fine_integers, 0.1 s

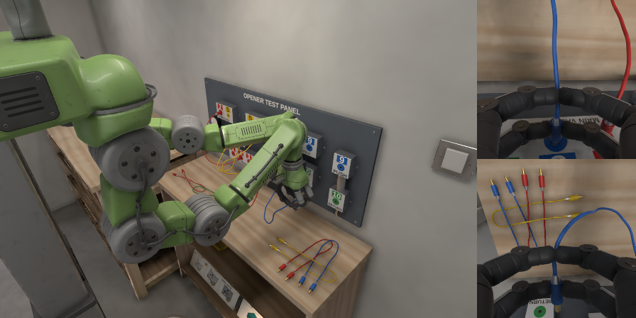R 513 -227 217, 12 0 -99, 4 100 0, 0, tips 19 -7 130, 18 6 130, -18 10 129, -18 -12 130. L 647 -88 178, 21 13 -97, -5 99 12, 0, tips 19 7 129, 18 -4 130, -18 -11 130, -18 12 130. Base. Camera -50 -666 805, 54 67 -51, 76 -65 -6
51333,-22717,21712,539,30235,12,0,1882,-741,12986,1842,552,13013,-1842,1043,12884,-1842,-1215,12952,64676,-8821,17834,-506,29160,1853,0,1869,703,12933,1842,-353,12992,-1842,-1119,12976,-1842,1164,12970,0,0,0

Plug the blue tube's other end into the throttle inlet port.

51338,-22708,21715,535,30234,0,0,1872,157,12364,1842,-1019,11989,-1842,-294,12115,-1842,215,12138,64945,-8781,18002,-494,29119,1842,0,1862,-131,12422,1842,1061,11971,-1842,318,12140,-1842,-253,12151,-2,-4,2
